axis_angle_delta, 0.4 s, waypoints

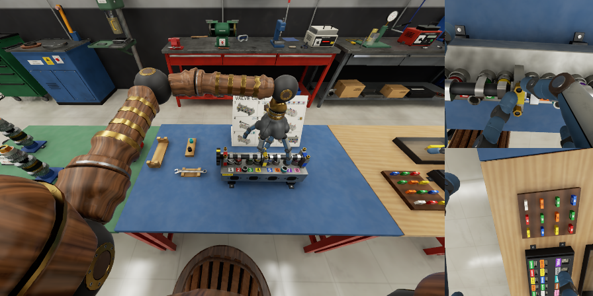R 500 -796 258, 0 0 -100, 74 -67 0, 195, tips 0 -110 179, 145 0 158, 0 110 179, -146 0 158. L 596 -103 181, 0 0 -100, 84 -54 0, 13, tips 0 17 179, 115 0 177, 0 -16 178, -116 0 177. Base. Head 10 48. Camera 113 10 692, 65 12 -75, 18 -98 0

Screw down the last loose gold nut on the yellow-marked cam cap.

right position: 0.0 0.0 0.0; rotation: 0.39 -0.08 0.92 0.5; index: 0.0 0.0 0.0; middle: 0.0 -0.1 0.0; ring: 0.0 0.0 -0.1
left rotation: 0.00 0.00 1.00 42.2; gripper: 1.7; thumb: 0.0 0.2 -0.1; index: 1.5 0.0 -0.8; middle: 0.0 -0.2 0.0; ring: -1.3 0.0 -0.7
base: 0.0 0.0 0.0
